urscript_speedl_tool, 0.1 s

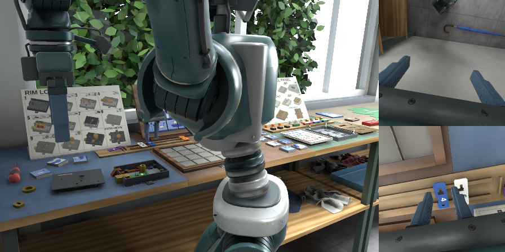R -162 394 1342, 0 100 -1, -83 0 -55, 34. L -217 132 507, 1 100 0, 43 0 -90, 110. Base. Camera 452, 0 25 97, 100 -2 0

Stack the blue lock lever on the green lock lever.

speedl(in_tool([-0.020, -0.015, 0.039, 0.03, -0.01, 0.12]), a=5) # right
rq_move(175) # right
speedl(in_tool([0.000, 0.000, 0.000, 0.00, 0.00, 0.00]), a=5) # left
rq_move(0) # left
set_base([0.000, 0.000, 0.00])
